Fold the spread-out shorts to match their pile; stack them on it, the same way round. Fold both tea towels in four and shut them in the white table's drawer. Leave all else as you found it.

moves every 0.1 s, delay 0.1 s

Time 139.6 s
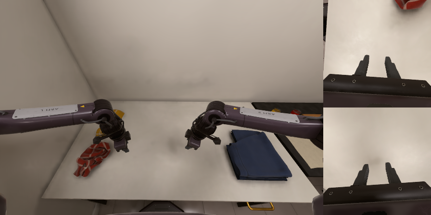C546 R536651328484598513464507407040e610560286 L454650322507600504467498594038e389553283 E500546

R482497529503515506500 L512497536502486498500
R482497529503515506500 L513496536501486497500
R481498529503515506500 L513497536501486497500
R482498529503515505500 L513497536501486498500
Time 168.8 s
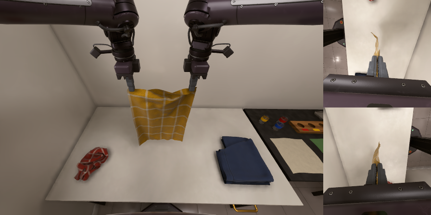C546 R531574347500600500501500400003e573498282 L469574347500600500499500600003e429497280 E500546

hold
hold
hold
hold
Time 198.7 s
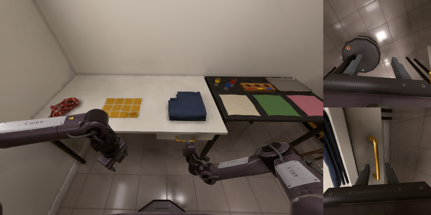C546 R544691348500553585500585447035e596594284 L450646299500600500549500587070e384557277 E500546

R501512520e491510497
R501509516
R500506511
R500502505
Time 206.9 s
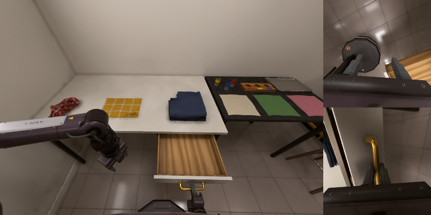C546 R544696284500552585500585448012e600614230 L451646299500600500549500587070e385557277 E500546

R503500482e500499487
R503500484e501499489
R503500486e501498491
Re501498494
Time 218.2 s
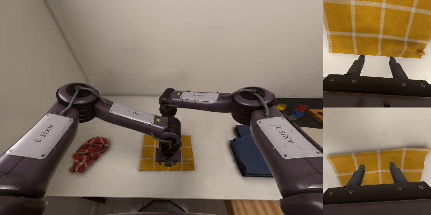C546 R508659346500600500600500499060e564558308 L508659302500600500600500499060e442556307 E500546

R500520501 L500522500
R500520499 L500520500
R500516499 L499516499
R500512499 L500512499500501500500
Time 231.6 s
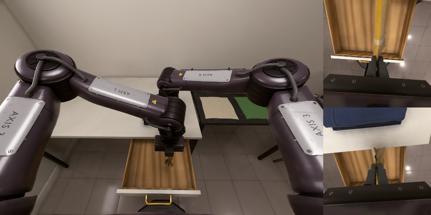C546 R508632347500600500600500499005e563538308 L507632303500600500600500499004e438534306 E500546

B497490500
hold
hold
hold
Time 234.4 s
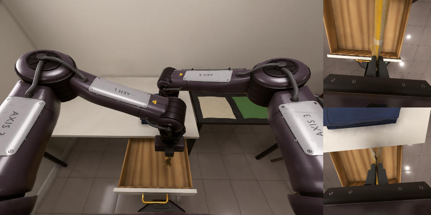C546 R508632347500600500600500499005e566538307 L508632303500600500600500499004e440534305 E500546

hold
hold
hold
hold
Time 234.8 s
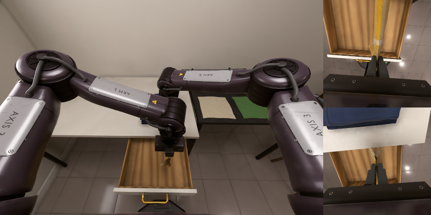C546 R508632347500600500600500499005e566538307 L508632303500600500600500499004e440534305 E500546

hold
hold
hold
hold
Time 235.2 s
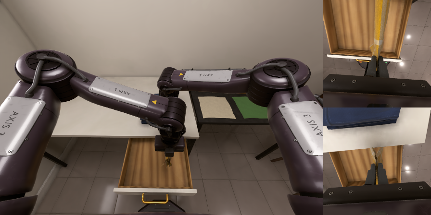C546 R508632347500600500600500499005e566538307 L508632303500600500600500499004e440534305 E500546

hold
hold
hold
hold
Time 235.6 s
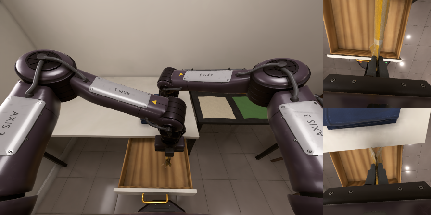C546 R508632347500600500600500499005e566538307 L508632303500600500600500499004e440534305 E500546

hold
hold
hold
hold
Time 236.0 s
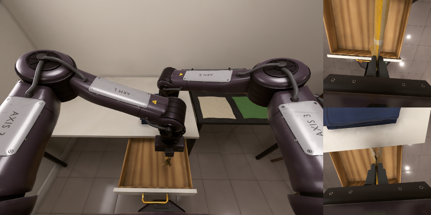C546 R508632347500600500600500499005e566538307 L508632303500600500600500499004e440534305 E500546

hold
hold
R496501497 L496501497
R492502495 L492502495
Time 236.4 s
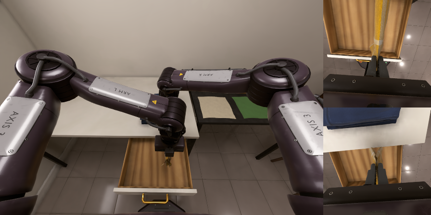C546 R508632347500600500600500499005e566538307 L508632303500600500600500499004e440534305 E500546

R487504492 L487504492
R484505490 L484506490500499500500
R482506489500499500500 L483506490
R482506490 L484506490
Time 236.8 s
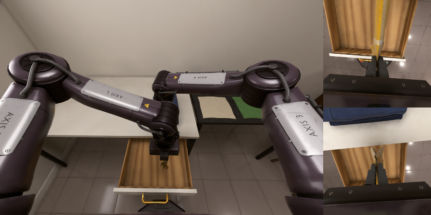C546 R502634344500600500600500499005e563540307 L502634300500600500600500500004e436535305 E500546

R483506490 L484506490
R484506490 L484506490
R483506490501499501500 L484506489500499500500
R484506490 L484506490
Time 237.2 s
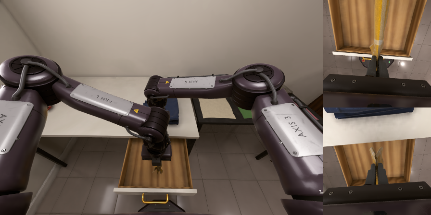C546 R496637340500600500600500500005e557542308 L496637296500600500600500500004e430537304 E500546

R487505491 L487505492
R491503494500500500500 L491503494
R495501496 L496501496
hold
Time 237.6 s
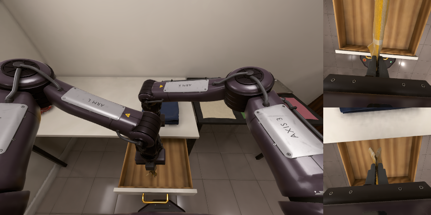C546 R490640337500600500600500501005e554544308 L490639293500600500600500501004e426538304 E500546

L501500499
R502499499
hold
hold
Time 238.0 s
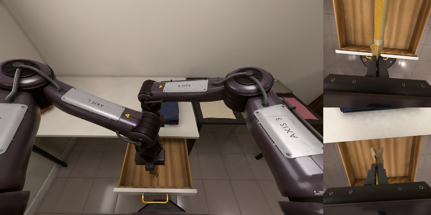C546 R490640337500600500600500501005e553544308 L490640293500600500600500501004e425538303 E500546

hold
hold
hold
hold
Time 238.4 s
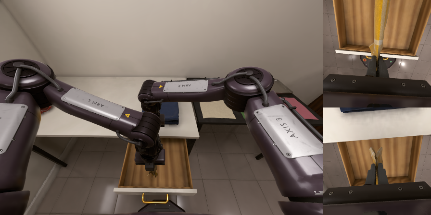C546 R490640337500600500600500501005e553544308 L490640293500600500600500501004e425538303 E500546

R500503499e497504500 L501504499e501502500
R500511499e497511500 L501511499e501510500
R501519499e497519500 L500519499e500518500
R501524499e498524500 L500524499e500523501
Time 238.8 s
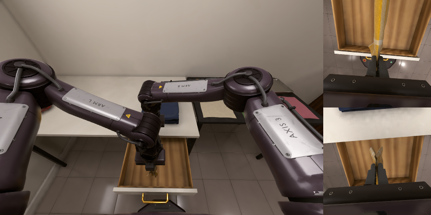C546 R490640337500600500600500501005e553543308 L490640293500600500600500500004e426537304 E500546

R500522499e498522500 L501522499e500522501
R500518499e498520500 L501518499e500519500
R501517499e498520500 L500517499e499519500
R501516498e498518500 L500516498e499517500
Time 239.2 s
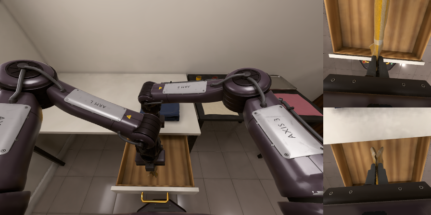C546 R490641337500600500600500501005e553544308 L490642293500600500600500501004e426538304 E500546

R501515499e498517500 L501515499e500516500
R501515499e498517500 L501515499e500516500
R501514499e498517500 L501514499e499516499
R501510499e499515499 L500510499e498514498
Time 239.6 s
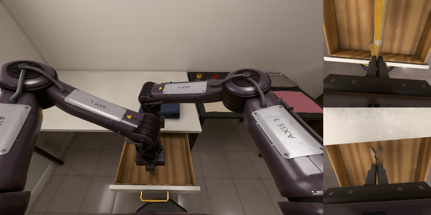C546 R490642337500600500600500501005e553545308 L490642293500600500600500501004e426539304 E500546

hold
hold
hold
hold
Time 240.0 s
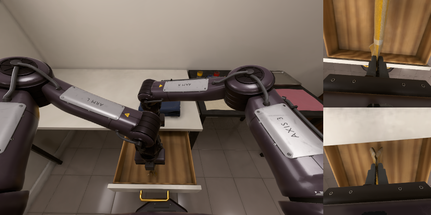C546 R490639337500600500600500501005e553543308 L490639293500600500600500501004e425537303 E500546

R500500499
hold
hold
hold
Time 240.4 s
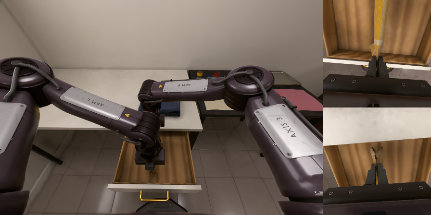C546 R490639337500600500600500501005e553543308 L490639293500600500600500501004e425537303 E500546

hold
hold
hold
hold
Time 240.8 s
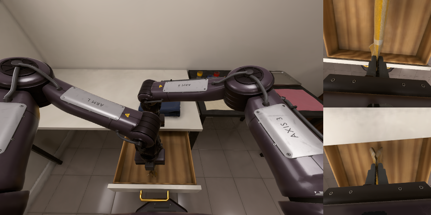C546 R490639337500600500600500501005e553543308 L490639293500600500600500501004e425537303 E500546

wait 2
R500502499 L500503499
R500506499 L500506499
R500509499 L500509499
R499511500 L500511500
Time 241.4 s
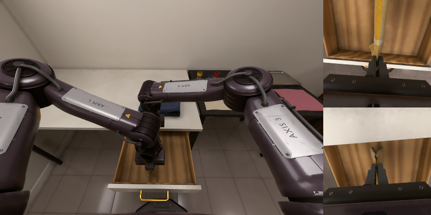C546 R489640337500600500600500501005e553544308 L490640293500600500600500501004e426538304 E500546

R500513500 L500513499
R501512499500500500500 L501513499
R503512499 L503512499
R506512499 L506511499
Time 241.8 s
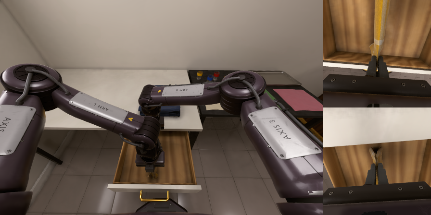C546 R489646337500600500600500501005e551547308 L490646293500600500600500500004e427542305 E500546

R509509499 L508509499
R510505499 L509506499
R511503499 L511503499
R512502498 L513502499
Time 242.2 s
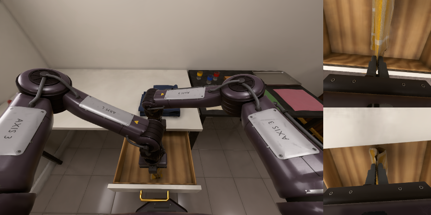C546 R492650337500600500600500501005e553550309 L493650293500600500600500501004e430545306 E500546

R514501498 L514501499
R515501499 L515501499
R515501500 L515501499
R515501499 L515501499
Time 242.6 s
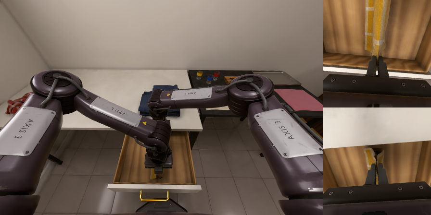C546 R498651337500600500600500501005e559549309 L499651293500600500600500500004e436546307 E500546

R514502499 L514502499
R513503499 L512504499
R511505498 L511505499
R510506499 L510506499
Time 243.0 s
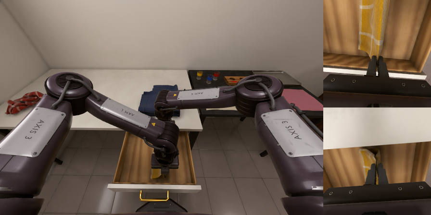C546 R504652337500600500600500501005e564550308 L505653293500600500600500501004e442548308 E500546

R510508499 L509508499
R509509499 L509509499
R507507499 L507508500
R505505499 L505505499e506501500
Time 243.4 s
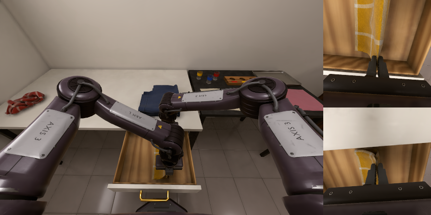C546 R508656337500600500600500501005e567551308 L509656293500600500600500501004e446551308 E500546

R503503499 L502502499
hold
hold
hold
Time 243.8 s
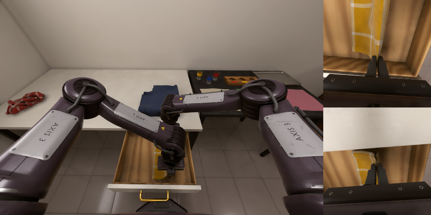C546 R510658337500600500600500501005e568552308 L510658294500600500600500501004e448552308 E500546

L500500499
hold
R498498499
hold
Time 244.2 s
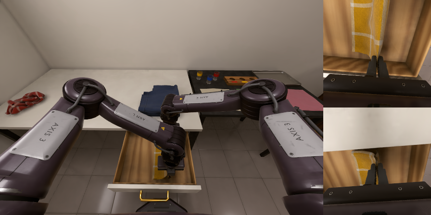C546 R510658337500600500600500501005e568552308 L510658293500600500600500501004e448552308 E500546

R499499499
hold
hold
R502501499 L502501499
R504504499 L504503499
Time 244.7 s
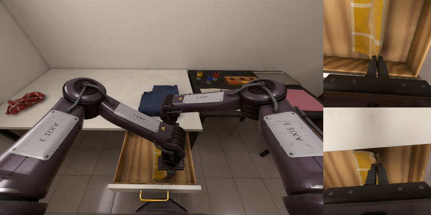C546 R509658337500600500600500501005e567552308 L510658293500600500600500501004e448552308 E500546

R507506499 L506506499
R509507499 L508508499
R509508499 L509509499
R509509499 L510509499
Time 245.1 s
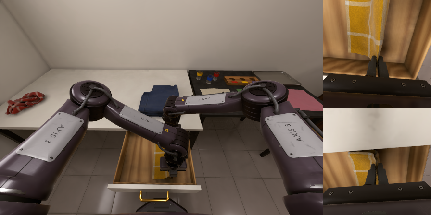C546 R513661337500600500600500501005e569553308 L513661293500600500600500501004e451554307 E500546

R509509499 L509508499
R509509499 L509508499
R509508499 L508509500
R509508499 L508509499501500500500
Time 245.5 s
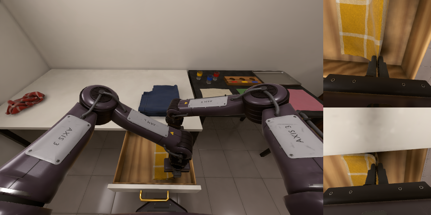C546 R517665337500600500600500501005e571555307 L518666293500600500600500501004e456557307 E500546

R508509499 L508509499
R508509499 L508509499
R508509499 L508509500
R508509499 L508509499e506512497
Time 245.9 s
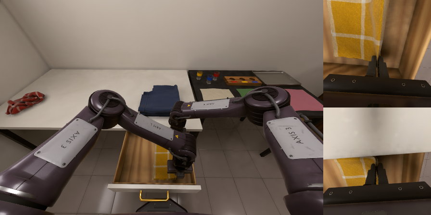C546 R521670337500600500600500501005e573557307 L521670294500600500600500501004e460561306 E500546

R508509499 L508509499e503515497
R508508499 L508509499e505515496
R506507499 L506507499e502512497
R504505499 L504505499e500509498
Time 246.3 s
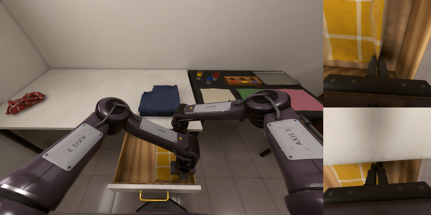C546 R524674337500600500600500501005e575560306 L525674293500600500600500501004e463566304 E500546

R502502499 Le500506499
hold
hold
hold
hold
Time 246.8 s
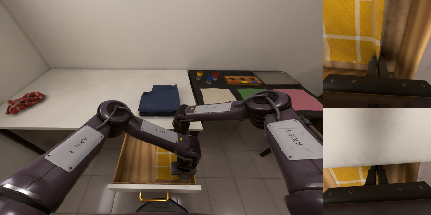C546 R525675337500600500600500501005e576560306 L526675294500600500600500501004e463569304 E500546

hold
hold
L498499500
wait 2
L499500499
hold
R499500499500500500521 L499500499500500500522
Re496498501
